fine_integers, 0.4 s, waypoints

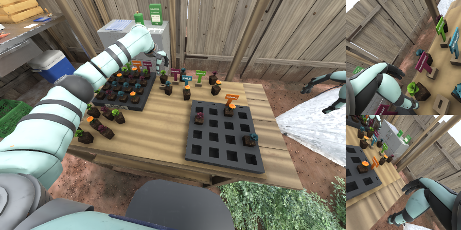R 454 -352 203, 0 0 -100, 97 25 0, 64, tips 12 1 104, 18 77 105, 3 77 105. L 696 175 105, 0 0 -100, -94 35 0, 64, tips 12 -1 105, 17 -77 106, 4 -78 105. Base. Head 10 46. Camera 155 13 465, 56 12 -82, 17 -98 -3
45357,-35157,20305,19208,24844,-67,6405,1246,70,10436,1767,7724,10544,330,7747,10503,69560,17509,10522,-17832,25835,44,6416,1249,-81,10470,1748,-7748,10562,365,-7767,10528,0,0,0,1766,7970

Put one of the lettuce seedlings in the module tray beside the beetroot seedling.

45762,-34797,20170,19208,24846,-60,6378,1254,117,10435,1764,7744,10542,334,7742,10501,69470,17391,9888,-17837,25841,41,6369,1253,-187,10471,1744,-7769,10560,364,-7627,10529,12,-5,-1,1746,7956
